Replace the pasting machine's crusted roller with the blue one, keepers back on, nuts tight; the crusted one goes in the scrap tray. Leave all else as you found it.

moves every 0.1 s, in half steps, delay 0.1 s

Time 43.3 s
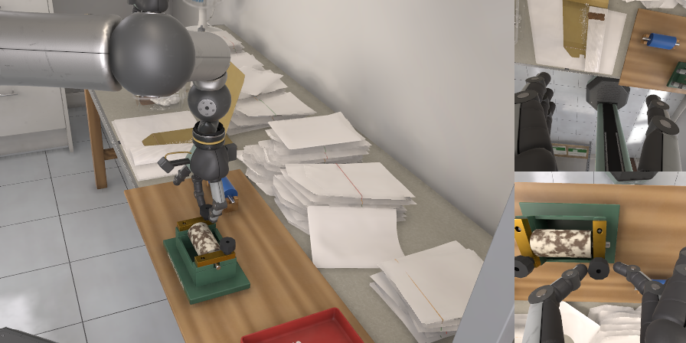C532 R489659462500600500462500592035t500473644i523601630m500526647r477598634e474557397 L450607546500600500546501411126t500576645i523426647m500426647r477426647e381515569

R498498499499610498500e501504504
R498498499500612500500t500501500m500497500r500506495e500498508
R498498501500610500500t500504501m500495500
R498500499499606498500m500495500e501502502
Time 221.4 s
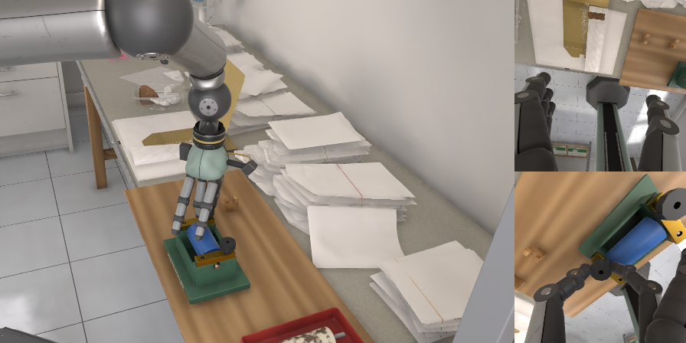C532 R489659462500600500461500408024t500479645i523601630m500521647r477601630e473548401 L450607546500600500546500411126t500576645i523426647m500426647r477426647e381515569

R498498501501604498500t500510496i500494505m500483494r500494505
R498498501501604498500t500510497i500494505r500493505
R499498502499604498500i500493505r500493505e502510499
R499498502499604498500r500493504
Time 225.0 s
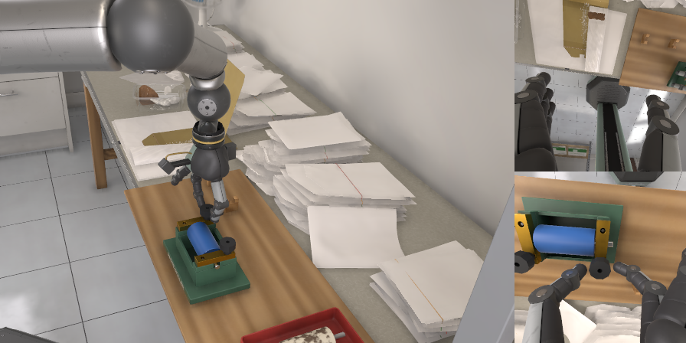C532 R489659462501600500439501579037t500472645i523603629m500526647r477602629e474551399 L450607546500600500546501411126t500576645i523426647m500426647r477426647e381515569

R498498501501394502500e500496508
R498498501501394502500
R499498498500394500500e501500502
R498498501500392500500e501504504
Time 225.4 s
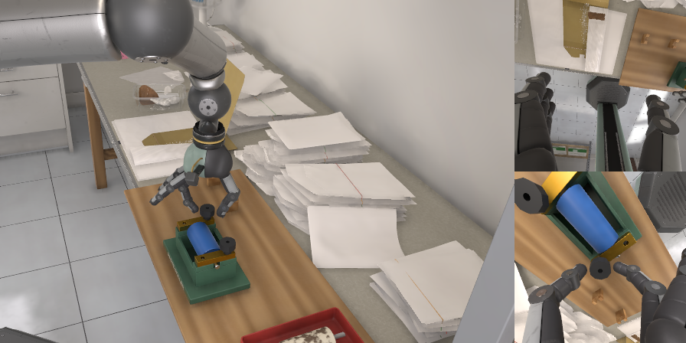C532 R489659462500600500401500512037t500472645i523602629m500526647r477602629e473548401 L450607546500600500546500411126t500576645i523426647m500426647r477426647e381515569

R498500499501394502500
R498498501501394502500t500502500m500498500e501506504
R498496501500396500500t500505500m500495500
R498498499498396501500t500505500m500495500e501500504
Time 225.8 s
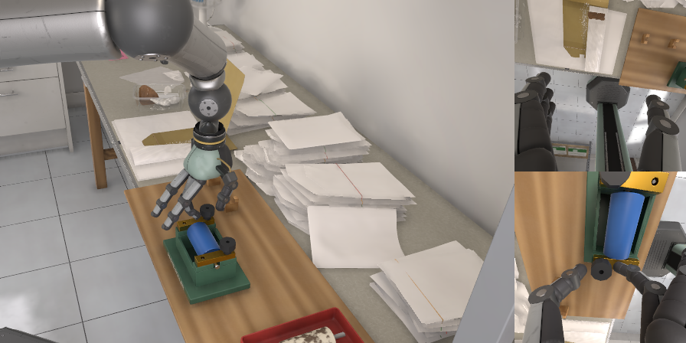C532 R489659462500600500423500436036t500472645i523602629m500526647r477602629e473548401 L450607546499600500546501411126t500576645i523426647m500426647r477426647e381515569

R498498499498408501500t500505500m500495500e502506506
R498500501501436502500t500505500m500495500
R498498501500494500500t500502500m500496499
R498498501499550498500t500505498i500497503m500491497r500499501
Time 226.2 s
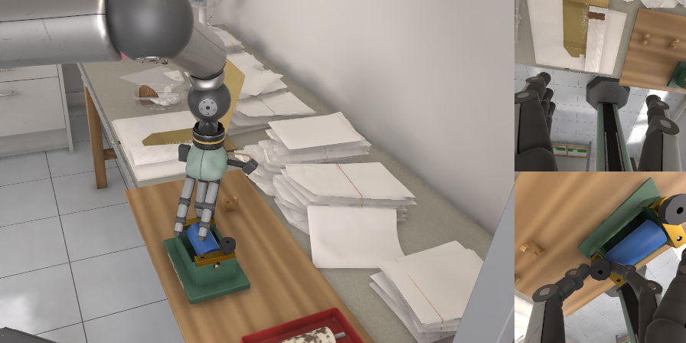C532 R489659462500600500478500402026t500478645i523602629m500521647r477602629e473548401 L450607546499600500546501411126t500576645i523426647m500426647r477426647e380515569

R498498501501586498500t500508497i500494505m500485494r500497503
R498498501501600498500t500510497i500494505m500483494r500494505
R498498501501606498500t500510497i500494505m500483494r500494505
R499496502499604498500i500494505r500494505e502512501
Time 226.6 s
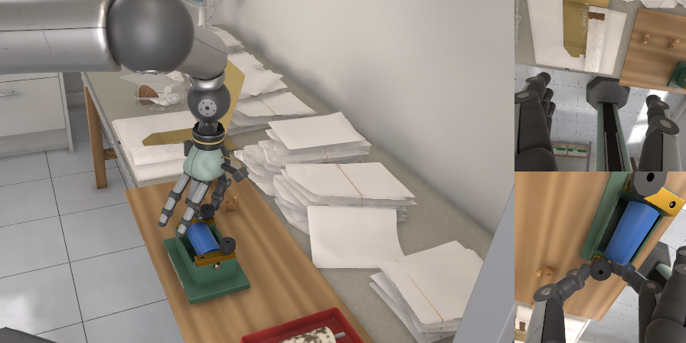C532 R489659462501600500430500429023t500479645i523598633m500520646r477599631e474552399 L450607546499600500546501411126t500576645i523426647m500426647r477426647e380515569

R499496502500606500500i500493505r500493505e502508506
R499498502501606498500r500493504
R499496502501606498500i500496503r500493504e501512496
R499496502501606498500i500495503r500493504
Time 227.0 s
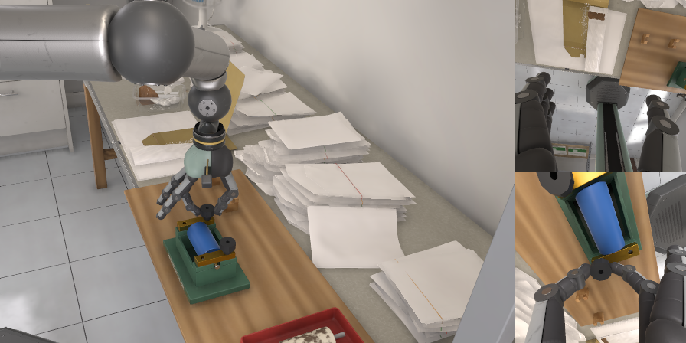C532 R489659462500600500401501511023t500480645i523590639m500520646r477590638e474555397 L450607546499600500546501411126t500576645i523426647m500426647r477426647e381515569

R499498502499604498500
R499498502499606498500i500498501r500494503e502512499
R499498502501606498500i500498501r500495503e501502502
R499496502501606498500e500492508
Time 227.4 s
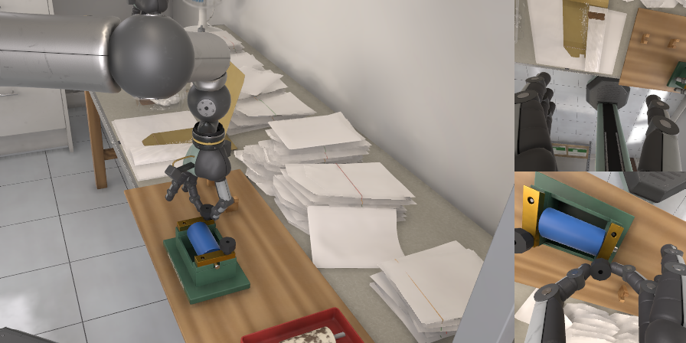C532 R489659462500600499431501573023t500479645i523586642m500520646r477584642e474558397 L450607546500600500546501411126t500576645i523426647m500426647r477426647e381515569

R499496502499604498500i500497501r500496502
R501498502499606498500e502504506
R501498502501608498500t500510496i500497501r500497502e500494508
R501496502501608498500i500496502r500498501
